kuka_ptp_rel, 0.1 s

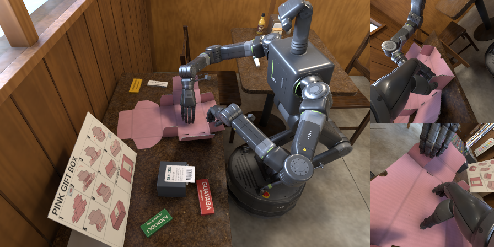R joints 75 32 -66 91 88 -67 -34, 519 -44 16, 2 2 -100, 10 99 2, 93, tips 15 -7 125, 21 101 125, 3 103 125, -12 102 121, -28 101 104. L joints 69 54 -60 121 95 -58 -42, 420 90 66, 20 -18 -96, 10 98 -17, 0, tips 16 -39 124, 22 -52 125, 4 -52 124, -12 -50 122, -27 -49 109. Torso joints 171. Base. Camera 690 922 899, -10 -71 -70, -99 15 0

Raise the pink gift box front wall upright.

R: GRIP(94.8)
L: PTP_REL {A1 1.48, A2 -2.86, A3 -0.21, A4 -5.53, A5 3.49, A6 -3.95, A7 -1.23}
